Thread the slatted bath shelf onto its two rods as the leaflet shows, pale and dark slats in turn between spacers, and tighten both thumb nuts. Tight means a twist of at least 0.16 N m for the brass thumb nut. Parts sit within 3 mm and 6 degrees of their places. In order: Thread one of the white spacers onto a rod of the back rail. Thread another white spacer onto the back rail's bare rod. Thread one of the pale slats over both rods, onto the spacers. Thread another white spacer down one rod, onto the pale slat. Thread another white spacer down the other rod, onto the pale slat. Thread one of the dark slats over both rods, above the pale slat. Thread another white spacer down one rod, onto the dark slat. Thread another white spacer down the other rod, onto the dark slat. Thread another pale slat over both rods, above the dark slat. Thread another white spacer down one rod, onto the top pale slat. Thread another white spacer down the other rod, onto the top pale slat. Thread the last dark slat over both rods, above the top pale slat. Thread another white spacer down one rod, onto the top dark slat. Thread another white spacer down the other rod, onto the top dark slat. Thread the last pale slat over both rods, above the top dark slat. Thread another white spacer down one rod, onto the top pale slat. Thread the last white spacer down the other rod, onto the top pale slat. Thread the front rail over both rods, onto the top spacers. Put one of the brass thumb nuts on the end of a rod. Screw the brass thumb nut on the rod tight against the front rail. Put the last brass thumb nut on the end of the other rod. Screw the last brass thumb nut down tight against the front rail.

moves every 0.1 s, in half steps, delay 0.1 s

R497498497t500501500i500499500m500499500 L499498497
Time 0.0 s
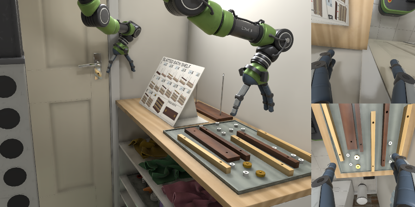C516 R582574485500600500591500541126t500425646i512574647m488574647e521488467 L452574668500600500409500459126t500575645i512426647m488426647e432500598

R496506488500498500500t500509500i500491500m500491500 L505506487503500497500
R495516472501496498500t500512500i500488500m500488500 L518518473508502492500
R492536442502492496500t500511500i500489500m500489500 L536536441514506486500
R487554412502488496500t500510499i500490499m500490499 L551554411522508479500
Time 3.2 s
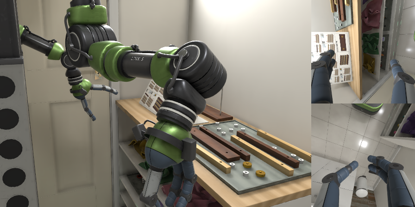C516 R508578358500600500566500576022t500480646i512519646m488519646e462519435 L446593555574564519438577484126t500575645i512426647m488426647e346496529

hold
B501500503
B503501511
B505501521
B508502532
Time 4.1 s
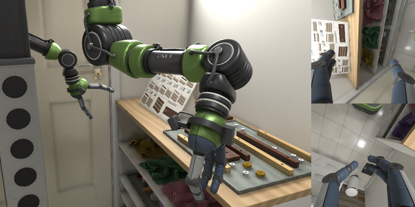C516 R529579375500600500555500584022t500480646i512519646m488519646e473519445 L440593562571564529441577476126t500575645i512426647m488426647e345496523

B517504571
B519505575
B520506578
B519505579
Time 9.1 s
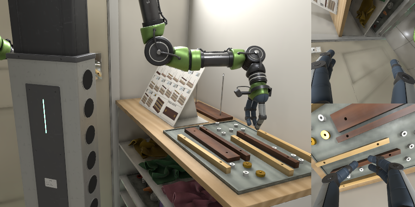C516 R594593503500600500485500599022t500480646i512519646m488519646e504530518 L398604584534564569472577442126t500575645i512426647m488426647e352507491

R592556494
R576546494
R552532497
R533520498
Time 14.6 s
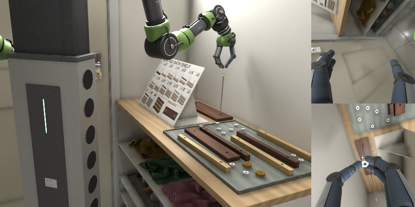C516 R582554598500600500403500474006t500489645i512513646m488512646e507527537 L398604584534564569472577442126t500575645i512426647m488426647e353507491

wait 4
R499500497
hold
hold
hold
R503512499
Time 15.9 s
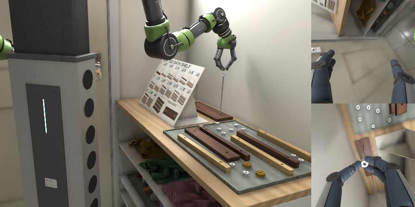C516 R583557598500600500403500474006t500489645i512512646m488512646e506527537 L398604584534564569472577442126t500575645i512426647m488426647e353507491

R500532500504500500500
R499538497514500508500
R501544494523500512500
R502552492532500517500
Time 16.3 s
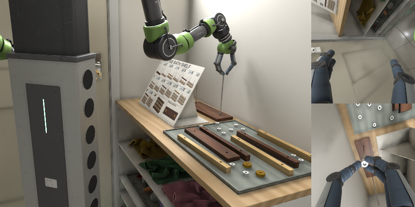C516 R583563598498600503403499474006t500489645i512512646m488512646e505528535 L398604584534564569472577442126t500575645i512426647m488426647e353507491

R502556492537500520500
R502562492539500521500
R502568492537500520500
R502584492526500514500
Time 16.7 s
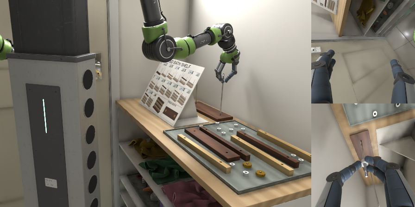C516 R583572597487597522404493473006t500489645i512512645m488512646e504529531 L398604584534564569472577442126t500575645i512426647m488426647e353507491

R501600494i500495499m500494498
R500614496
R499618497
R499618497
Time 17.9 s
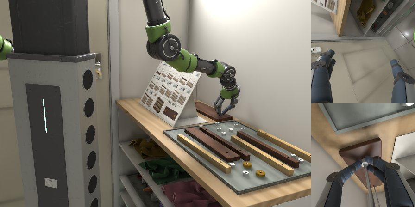C516 R584611597481593533404490473007t500488645i512512646m488513647e508528531 L398604584534564569472577442126t500575645i512426647m488426647e353507491

Rt500497499i500504500m500504499
Rt500496499i500505500m500504499
Rt500492500i500506501m500507500
Rm500505500
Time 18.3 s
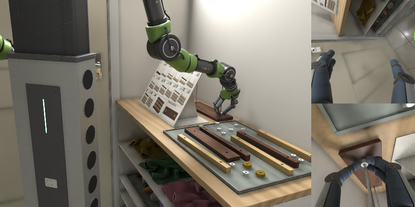C516 R584612597481593533404490472014t500485645i512515646m488517646e509528531 L398604584534564569472577442126t500575645i512426647m488426647e353507491

Ri500504501
hold
hold
hold
R504478480
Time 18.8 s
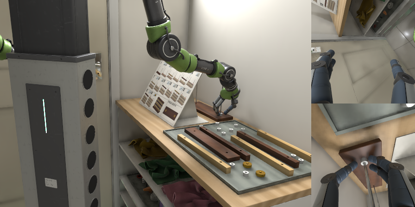C516 R584612597481593533404490472025t500478645i512520647m488521646e509528531 L398604584534564569472577442126t500575645i512426647m488426647e353507491

R510458457498502499500t500502500i500499500m500498500
R517450432489506494500t500503499i500497499
R520454418481510489500t500501500i500499500m500498500
R522468410474516486500t500502500i500498500
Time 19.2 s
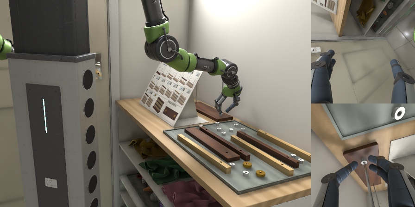C516 R585607591482593531404491474023t500480645i512520647m488520646e506529528 L398604584534564569472577442126t500575645i512426647m488426647e353507491

R523482408467518484500t500499500i500501500m500501500
R524494410465518485500i500500501m500499500
R524502415466518486500t500499500i500501500
R521506429472514489500t500500501m500499500
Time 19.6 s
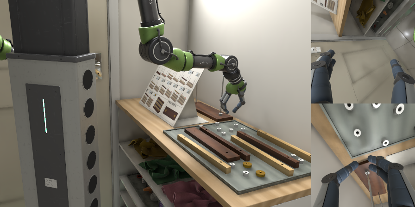C516 R590603575493598516401495484022t500480645i512519647m488520646e501530525 L398604584534564569472577442126t500575645i512426647m488426647e353507491

R516508445478510490500
R509508462483508493500
R507508474489506496500
R503504486
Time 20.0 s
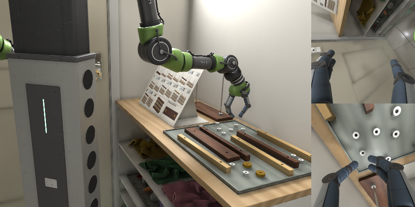C516 R593604565499600503400499492022t500480646i512519647m488519646e500530524 L398604584534564569472577442126t500575645i512426647m488426647e353507491

Ri500499500
hold
hold
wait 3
R498520499
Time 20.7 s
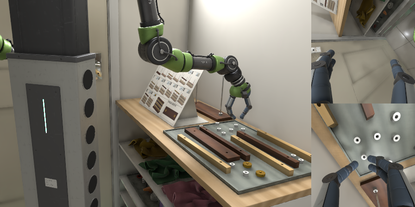C516 R594605563500600500400500493022t500480646i512519647m488519646e500530525 L398604584534564569472577442126t500575645i512426647m488426647e353507491

R498540499
R498552499
R498546499t500505500i500496500m500497500
R498532499t500506500i500495500m500496500
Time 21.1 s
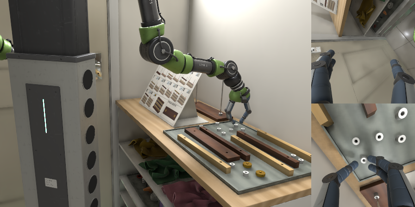C516 R594611563500600500400500493022t500480646i512519647m488519646e502530525 L398604584534564569472577442126t500575645i512426647m488426647e353507491

Rt500506500i500495500m500496500
R498506499t500506500i500495500m500496500
Rt500506500i500495500m500496500
Rt500504500i500495500m500496500
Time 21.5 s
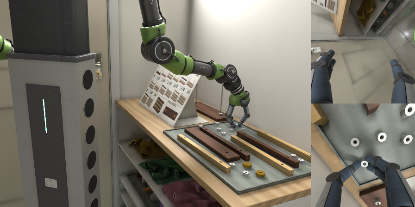C516 R593614563500600500400500493010t500487646i512513647m488515646e503530526 L398604584534564569472577442126t500575645i512426647m488426647e353507491

Rt500503498i500498499m500499499
Rt500506497i500496498m500497498
R497494501t500509495i500494497m500494497
R495464504500498500500
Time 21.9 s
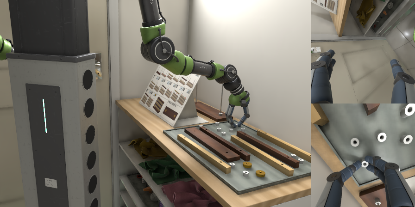C516 R593614563500600500400500493007t500489645i512512647m488514646e503530526 L398604584534564569472577442126t500575645i512426647m488426647e353507491

R492426511500496500500m500493498
R478388527501492498500
R466362541501488498500t500507498
R452352554500486500500
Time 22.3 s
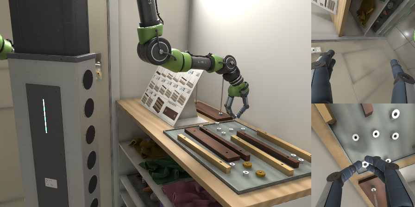C516 R592602566500600500400501490006t500490645i512512647m488514646e499530524 L398604584534564569472577442126t500575645i512426647m488426647e353507491

R448350563500484500500
R442356569499482502500
R440362577499480502500
R436374592499478502500
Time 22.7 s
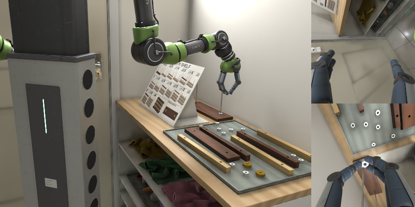C516 R583577576501600500402501481006t500489645i512512646m488514646e495531523 L398604584534564569472577442126t500575645i512426647m488426647e353507491

R433390607500476500500
R437414627500474500500
R445434643501474503500
R451450656501474503500
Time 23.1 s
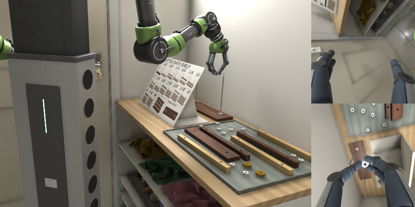C516 R572559594502600500405502467006t500489645i512512646m488514646e497530528 L398604584534564569472577442126t500575645i512426647m488426647e353507491

R457462661501474503500
R458472664501472503500
R459482662502474501500
R461492647502476501500
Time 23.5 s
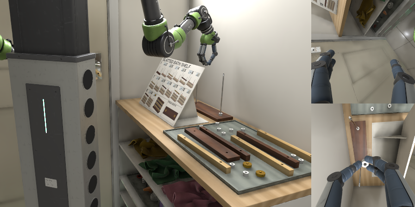C516 R565553622500600499412500453006t500489645i512512646m488514646e504526543 L398604584534564569472577442126t500575645i512426647m488426647e353507491

R464498628502480501500
R471502594502484501500
R482504563
R489504537503494499500
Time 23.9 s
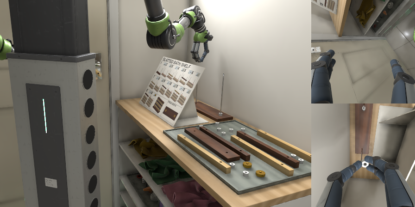C516 R559553643500600499418499443006t500489645i512512646m488514646e507520558 L398604584534564569472577442126t500575645i512426647m488426647e353507491

R493502521503496499500
R496500511
R498500504500498500500
hold
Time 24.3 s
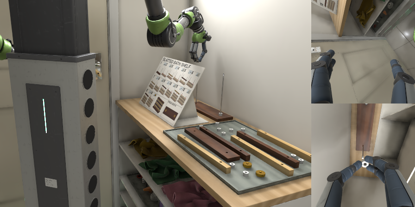C516 R558554647500600500419500441006t500489645i512512646m488514646e507518561 L398604584534564569472577442126t500575645i512426647m488426647e353507491

hold
hold
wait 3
R503512499
R505524503
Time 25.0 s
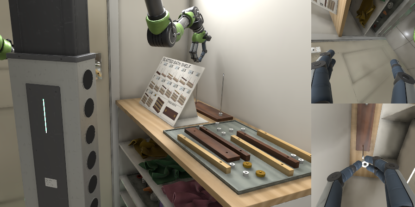C516 R558554647500600500419500441006t500489645i512512646m488514646e507518561 L398604584534564569472577442126t500575645i512426647m488426647e353507491

R505532503
R503530499
R501530498502500501500
R500532496504500505500
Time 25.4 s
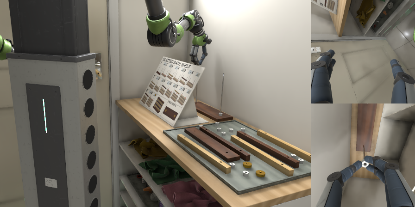C516 R559558648500600500419500441006t500489645i512512646m488514646e508518561 L398604584534564569472577442126t500575645i512426647m488426647e353507491

R502538496511502513500t500506497i500494497m500492497
R503544495517502523500
R506550494522500530500
R506556494525500534500
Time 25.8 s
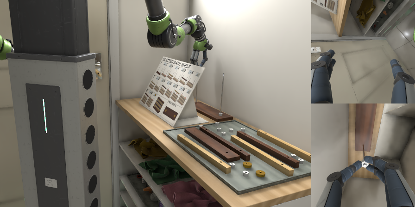C516 R559565647494600505419497441006t500489645i512511646m488514646e508519559 L398604584534564569472577442126t500575645i512426647m488426647e353507491

R506562494526500535500
R506566494525502534500
R503580495519502524500
R502598496
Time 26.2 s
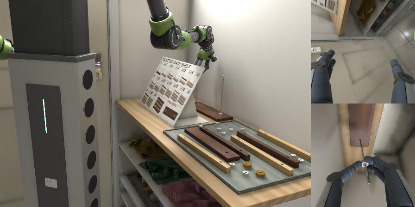C516 R560575647474595518420489440006t500489645i512511645m488514646e512520555 L398604584534564569472577442126t500575645i512426647m488426647e353507491

R499612497
R499618497i500496499
R498616499
R498610499
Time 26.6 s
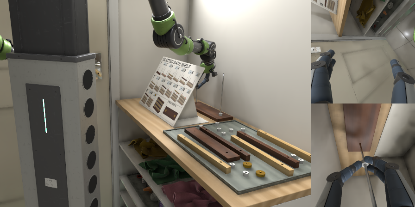C516 R560593647468592522421487440006t500489645i512511645m488514646e514519556 L398604584534564569472577442126t500575645i512426647m488426647e353507491

R499592497
R499568497
R499538497
R499516497500500500500t500505499i500497499m500493497
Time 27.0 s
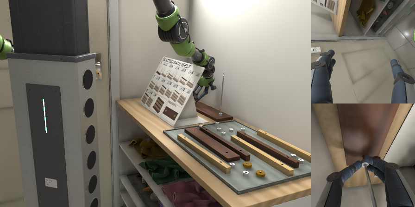C516 R560609647468592523421487440006t500489645i512511645m488514646e520513563 L398604584534564569472577442126t500575645i512426647m488426647e353507491

Rt500502500i500499500m500498499
Rt500499500i500501500m500501500
Rt500498499i500502500m500502500
Rt500497499i500504500m500503500
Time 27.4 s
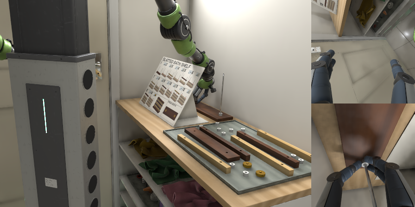C516 R560611647468592523421487440008t500489645i512511646m488515647e521511565 L398604584534564569472577442126t500575645i512426647m488426647e353507491

R498498499t500496500i500505500m500504500
Rt500492501i500508501m500506500
Rt500493501m500504500
Rm500501500
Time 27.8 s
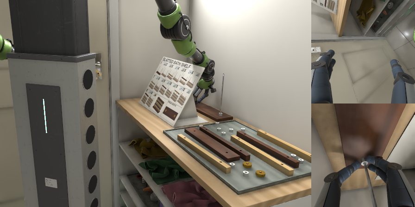C516 R560612647468592522421487440017t500484645i512516646m488520647e521511565 L398604584534564569472577442126t500575645i512426647m488426647e353507491

Rt500497500
Rt500497500
hold
Rt500497500
hold
Rt500498501i500501500
hold
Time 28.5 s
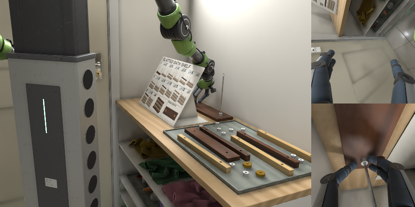C516 R560612647468592523421487440026t500477645i512521646m488521647e521511565 L398604584534564569472577442126t500575645i512426647m488426647e353507491

Rt500499501
R501488489
R509468471500502500500
R512444457499508497500t500498500i500502500m500503500
R510420448498520492500
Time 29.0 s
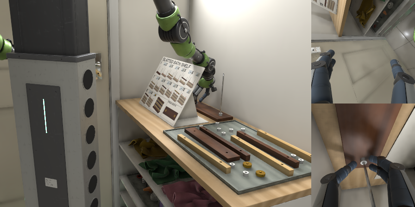C516 R561609645469592523420487441027t500477646i512521646m488521647e519513562 L398604584534564569472576442126t500575645i512426647m488426647e353507491

R504404447495534488500i500502500
R500388445493546485500
R502374437489558483500
R507364429485566481500
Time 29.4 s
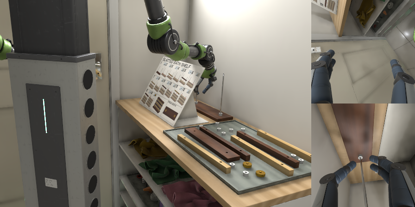C516 R562593636480595525410492458031t500475646i512523646m488524647e509524548 L398604584534564569472577442126t500575645i512426647m488426647e353507491

R511360417485570482500
R518364409483570486500
R522370401482570490500
R529380393482570495500
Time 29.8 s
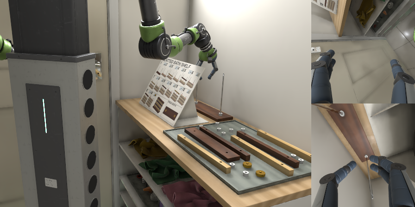C516 R565570622498598521400499497032t500475646i512523646m488524647e501528539 L398604584534564569472577442126t500575645i512426647m488426647e353507491

R534392384483570498500
R540406376484568500500
R546422366487566502500
R550442359492564507500
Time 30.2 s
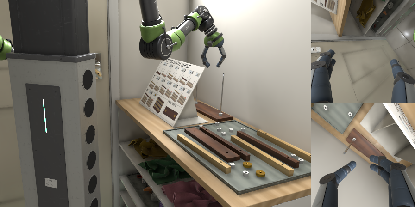C516 R571552602506599512407502536032t500475646i512523646m488524647e502528538 L398604584534564569472577442126t500575645i512426647m488426647e353507491

R552466351497562510500
R551494348501558510500
R550524350506556510500
R543552355509556509500
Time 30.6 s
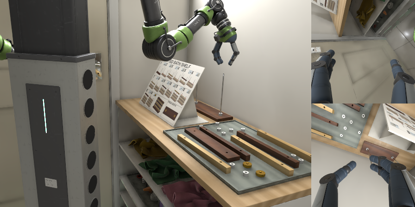C516 R580548577505599509425498566032t500475646i512523646m488524647e505528534 L398604584534564569472577442126t500575645i512426647m488426647e353507491

R532580362511558508500
R518600375511562508500
R505614387512568507500
R495618397508574507500
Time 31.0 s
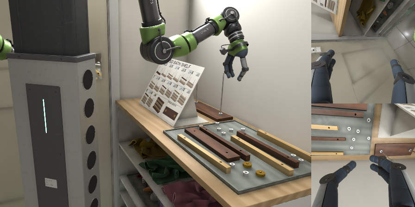C516 R585561555503599515452488587032t500475646i512523646m488524647e502530526 L398604584534564569472577442126t500575645i512426647m488426647e353507491

R488614405506580506500
R486604408503582506500
R489592407503584506500
R494580403503584506500
